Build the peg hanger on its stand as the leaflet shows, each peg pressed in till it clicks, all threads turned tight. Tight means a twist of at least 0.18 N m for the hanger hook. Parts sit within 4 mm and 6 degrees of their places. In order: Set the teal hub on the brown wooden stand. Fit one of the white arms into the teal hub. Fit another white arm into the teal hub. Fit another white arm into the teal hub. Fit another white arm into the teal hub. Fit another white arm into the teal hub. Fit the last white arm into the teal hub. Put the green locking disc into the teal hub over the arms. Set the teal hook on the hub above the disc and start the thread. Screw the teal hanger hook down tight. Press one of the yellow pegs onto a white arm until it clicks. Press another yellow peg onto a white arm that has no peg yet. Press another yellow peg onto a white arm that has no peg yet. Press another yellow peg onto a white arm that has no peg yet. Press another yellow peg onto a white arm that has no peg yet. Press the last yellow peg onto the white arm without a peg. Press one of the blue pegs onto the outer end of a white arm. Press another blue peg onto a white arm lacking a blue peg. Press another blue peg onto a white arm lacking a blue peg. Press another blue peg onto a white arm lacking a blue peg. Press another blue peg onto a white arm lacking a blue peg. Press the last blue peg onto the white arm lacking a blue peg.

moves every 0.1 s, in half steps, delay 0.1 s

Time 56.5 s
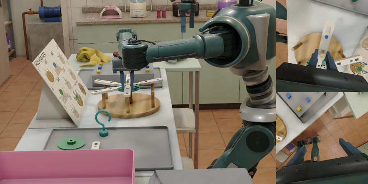C519 R559613799499600499543501590110e633549809 L488653699500600500400500502025e497599624

L500516500
L500514500
L500508500
hold
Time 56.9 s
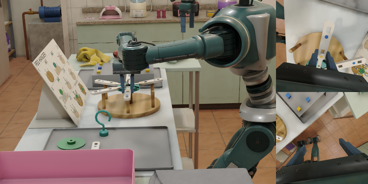C519 R559613799499600499543501590110e633549809 L488656699499600501400499502025e498600624

L500502500500500500500
hold
L499502498500500500511
hold
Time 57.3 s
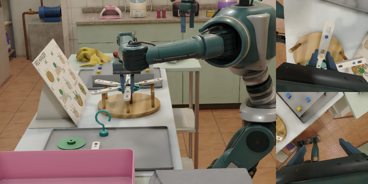C519 R559613799499600499543501590110e633549809 L488656699499600501400499502030e498600623

L500502500
hold
L500498500
L500484500
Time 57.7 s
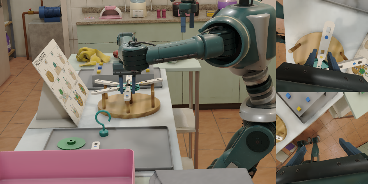C519 R559613799499600499543501590110e633549809 L488656699499600501400499502036e498600623

L499468498
L496444489
L492428475
L485440448
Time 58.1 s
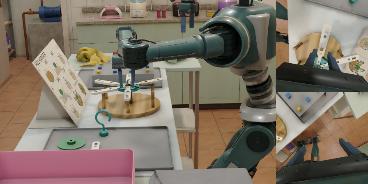C519 R559613799499600499543501590110e633549809 L487645696499600501400499502036e498596621

L478464420
L471492394499500498500
L466510378
L465520372
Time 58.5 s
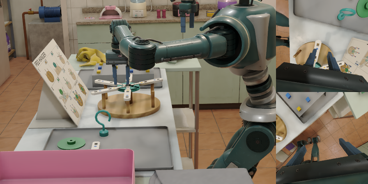C519 R559613799499600499543501590110e633549809 L481642675500600501400500502036e506595604

L463522373
L464522375
L464522375
L463520373
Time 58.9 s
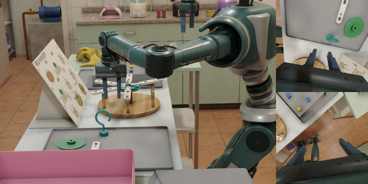C519 R559613799499600499543501590110e633549809 L473647648500600501400500502036e519596587

L463520373499498498500
L463520373
L465522376
L468532384
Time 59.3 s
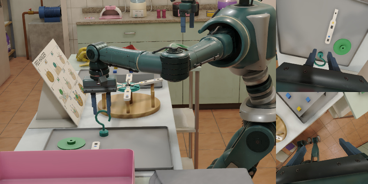C519 R559613799499600499543501590110e633549809 L465651620500600501400500501036e529596580

L470544396
L478560425
L488568456
L495560480
